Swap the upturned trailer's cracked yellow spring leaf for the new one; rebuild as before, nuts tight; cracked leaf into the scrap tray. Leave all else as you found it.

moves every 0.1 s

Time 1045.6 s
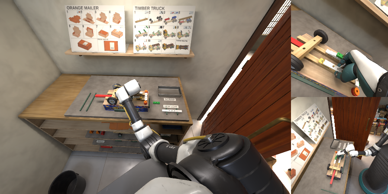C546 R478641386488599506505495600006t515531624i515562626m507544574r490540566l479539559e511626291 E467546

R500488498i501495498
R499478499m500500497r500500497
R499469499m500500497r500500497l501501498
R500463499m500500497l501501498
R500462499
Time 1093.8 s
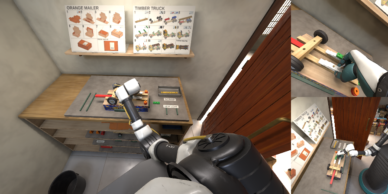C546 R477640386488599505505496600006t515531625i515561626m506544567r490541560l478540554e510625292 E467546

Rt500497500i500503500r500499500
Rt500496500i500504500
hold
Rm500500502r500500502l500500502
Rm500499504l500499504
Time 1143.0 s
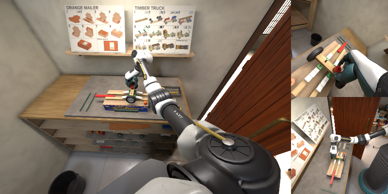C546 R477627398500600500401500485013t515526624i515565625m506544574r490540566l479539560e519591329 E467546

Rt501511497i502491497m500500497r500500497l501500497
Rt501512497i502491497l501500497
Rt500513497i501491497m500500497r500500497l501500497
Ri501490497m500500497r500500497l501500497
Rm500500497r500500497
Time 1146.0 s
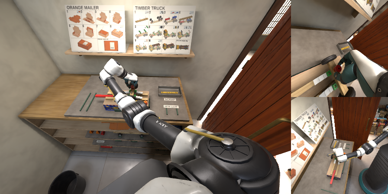C546 R478627398500600500582500557014t515526624i515567625m506545563r490543556l478542550e493595314 E467546

R501498498500455500500
R500498499500446500500
R500498499500442500500
R499498499500439500500
R499498499501439500500
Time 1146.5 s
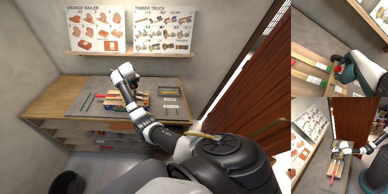C546 R478627399500600499502501600015t515526624i515567625m506545563r490543556l478542550e503611307 E467546

R499498499501438500500
R499498499501439500500
R499498498500439500500m500499502r500499502l500499501
R499498498499439500500t500499500i500501500m500499506r500498504l500499503
R500498498499438501500t500499501i499500500m500499509r500498509l501498506
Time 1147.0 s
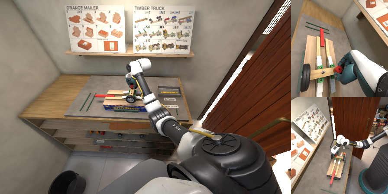C546 R477627398501600500415501552015t515526624i515567625m507543567r490541559l478541553e520610317 E467546

R500497498499443501500t500503501i500496500m500500509r500499508l501498508
R500497498500451501500t500499500
R500497498500457501500t500501500i500498500r500500502
R500498498500479500500t500505499i500498499m499500500l501500500
R500497498500509500500t500512497i501492497m500500497r500500497l500500498
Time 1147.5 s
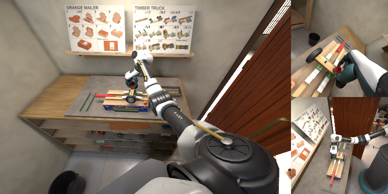C546 R477627398500600500400500492012t516526624i515564625m506544574r490540566l479539559e520594328 E467546

R500498498500533500500t501515496i502489496l501500497
R500498498500546500500m500500497r500500497
R500498498500554500500t502510498i501493498m500500497r500500497l501501497
R500498499500559500500t503505499i500496499m500500497
R500498499500561500500t503507499i500494499m500500497r500500497l500500498
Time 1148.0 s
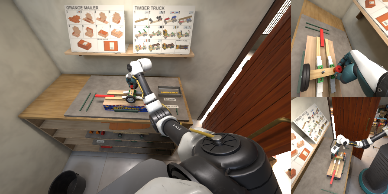C546 R477627398500600499428500569010t514529624i516564625m506544569r490540561l479540555e521610317 E467546

R500498499501561500500t504508498i501492498m500500497r500500497l500500498
R500498499501562499500t503510497i502490497m500500497l500500498
R500499498500562499500t503511497i502488496m500500497r500501497l500501498
R500498498500561499500t502512497i501487496m500500497
R500498498500560499500i501486496m500501498l500501499
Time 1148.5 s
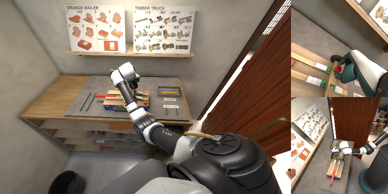C546 R478627399499600500523500597009t515530624i515564625m507544564r490541557l479540552e504612307 E467546

R500498498500561498500t502511497i501488496r500501499
R501498497500556498500t501505499i501494499
R500498497500549499500t500499500i501501500m500499501r500500501
R500498497500542500500t500497500i501503500r500499501
R500498498500517500500t500498500i500502500
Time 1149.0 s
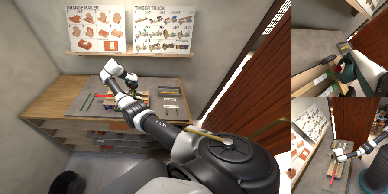C546 R478627398499600501586500551012t515528624i516566625m507544564r491541557l478541552e492594314 E467546

R500497498500485499500
R500498498500464499500
R500498498500452500500t500498500m500500504r500500502l500500502
R500498499500444500500i500501500m500500506r500499504l500499503
R500498499500440500500l500500503
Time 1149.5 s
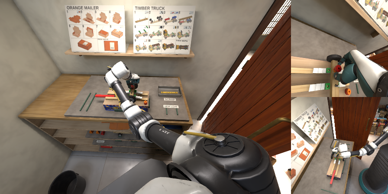C546 R478627399500600500536500593015t515526624i516568625m507543569r491540560l478540554e498607308 E467546

R500498499500439500500l500500502
R499498499500439500500m500500502r500500502l500500502
R499498499501439500500i500501500m500500502r499501503
R499498499501438500500m500500502r499501503l500500502
R499498498500439501500m500500502r500500502
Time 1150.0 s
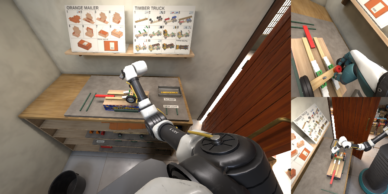C546 R478627399501600501438500578016t515525624i516569625m507543572r490541564l478540557e516613312 E467546

R499498498499440501500t500499500i499500500m500500502r500500502l500500502
R499498498499440500500t500503500i499497500l501499502
R500497498500446501500r500500501
R500497498499454501500i500496500
R500497498499460500500t500498500i501496500
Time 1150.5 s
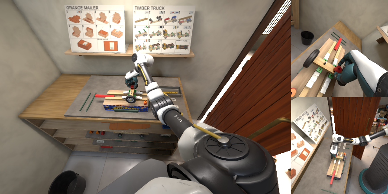C546 R477627398500600500400500506013t515527624i515566625m507543573r490540566l479539559e521599326 E467546

R499497498500473500500t499499500i501500500
R499497497500487501500t500505499i501496499r500500499
Rt501512497i501491497m500500497r500500497l500500498
R500498498500500500500t501517496i501487496
Rm500500497r500500497l501500497
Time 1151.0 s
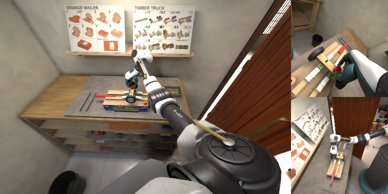C546 R477627398500600500402500481010t516528624i516563624m507543571r490540563l479540557e518591330 E467546

R499498498i502488496m500500497r500500497
R499498498500506500500m500500497r500500497l501501498
R499498499500521500500m500500497r500500497l500500498
R500498499500534500500m500500497r500500497l500500498
R500498498501544500500
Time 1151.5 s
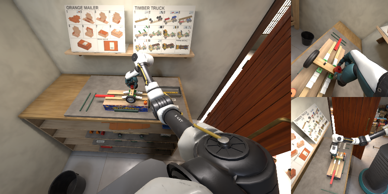C546 R477627398500600500401500513010t514528624i516563624m507544566r490540559l479540554e521599326 E467546

R500499499501552500500m500500497r500501498l500501498
R500499499500558500500
R500498499500561500500
R500498499500561500500t504514496m500501499r499501499l500501499
R501498498500561500500
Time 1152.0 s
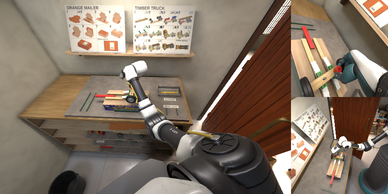C546 R478627399499600500457500590010t514529624i516563624m507544563r490541557l478541552e516613312 E467546

R501498498500561499500
R501499498499561499500t504513497i501487496r500501499l500500499
R500498498499561499500
R500498497500561499500
R500498497500558498500t501507498i501492498
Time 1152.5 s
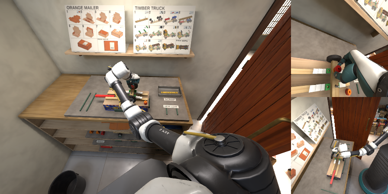C546 R478627399499600501555500583010t515529624i515564625m507544563r490542556l478542551e499607308 E467546

R500498497500551499500t500501500i501499500
R500498497499546499500t499498500i500502500l500500501
R500498498499526500500t500498500i500502500
R500498498500495500500
R500499498500470500500
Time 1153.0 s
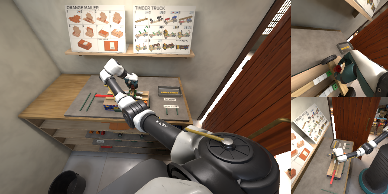C546 R478627398500600500582500557014t515527624i516566625m507544563r490542556l478542552e493594314 E467546

R500499498500455500500
R500498499500446500500t500499500m500500501r500499501
R500498499500441500500i500499500
R499498499501439500500
R499498499501439500500
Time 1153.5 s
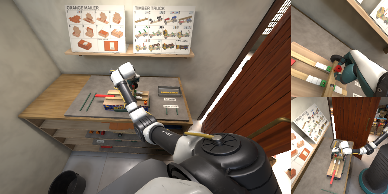C546 R478627399500600499512501599014t514526624i515567625m507545564r490541557l478542552e504612307 E467546

R499498499501439500500
R499498498500440500500
R499498498500440500500m500499502r500500502l500500501
R499497498500439500500t500499500i500501500m500499505r500500504l500500503
R500498498500438500500t501500501m499499510r500499508l501498505
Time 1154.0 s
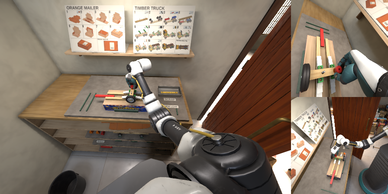C546 R477627398501600501415501552015t515525624i515567625m507543568r490541560l478541554e520610317 E467546

R500498498499444501500t501504501i500497501r500499507l501498507
R500497498499452501500t500505500i499497500l501498505
R500497498499458501500t500502500i500496500m500501501
R499497498500477500500t500505499i500497499
R499497498500507500500t500511497i501492498m500500498r500500498l500501498
